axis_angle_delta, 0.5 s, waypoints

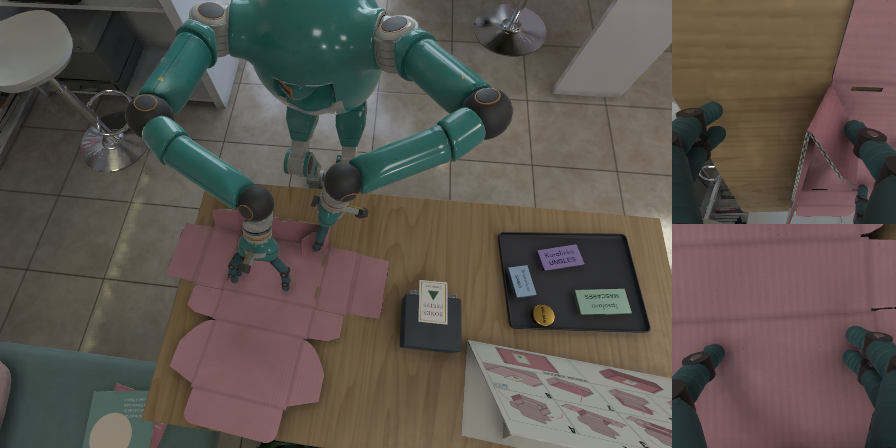R 672 -13 22, 47 -6 -88, -5 -100 4, 106, tips 0 -62 146, 12 61 147, -12 61 147. L 515 111 43, 2 -26 -97, 100 -4 3, 106, tips 0 62 145, 12 -61 147, -12 -60 146. Base. Camera 832 247 891, -35 -11 -93, -17 98 -5

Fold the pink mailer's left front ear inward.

right position: 0.0 0.1 -1.5; rotation: -0.92 0.39 0.07 2.5; gripper: 10.8; thumb: 0.0 -0.2 -0.1; index: 0.0 0.0 0.0; middle: 0.0 -0.1 0.0
left position: -0.6 -1.1 -0.4; rotation: -0.64 0.42 -0.65 0.3; gripper: 10.6; thumb: 0.0 -0.1 0.0; index: 0.0 0.0 0.0; middle: 0.0 0.0 0.0
base: 0.0 0.0 0.0
